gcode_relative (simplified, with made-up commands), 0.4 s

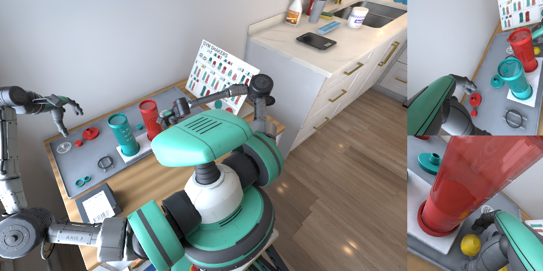R 549 -106 37, 0 -1 -100, 100 0 0, 60, tips 15 9 125, 24 84 125, 6 84 125, -10 40 66, -22 39 59. L 574 254 281, 0 -1 -100, -77 64 -1, 86, tips 16 4 124, 23 -97 125, 6 -97 125, -10 -40 66, -21 -39 59. Base. Camera -116 193 786, 53 -39 -75, -61 -79 -2

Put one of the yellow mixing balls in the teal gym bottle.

T1 G91 G1 X0.3 Y-0.1 Z0.5 A0.0 B0.0 C0.0 S33.6
T1 M100 (thumb) -0.1 13.5 0.0
T1 M100 (index) 0.0 -15.4 0.0
T1 M100 (middle) 0.0 -15.3 0.0
T2 G91 G1 X0.0 Y0.0 Z0.0 A0.0 B0.0 C0.0 S86.0
